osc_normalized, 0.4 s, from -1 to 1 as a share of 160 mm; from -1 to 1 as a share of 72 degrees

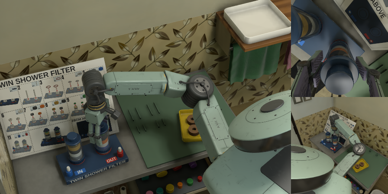R 723 155 115, 0 0 -100, 43 -90 0, 66. Base. Camera -268 741 1443, 55 -44 -71, -66 -75 -3

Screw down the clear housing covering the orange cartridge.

[0.000, 0.001, -0.003, 0.002, 0.000, 0.266, 0.21, 0.000, 0.000, 0.000]
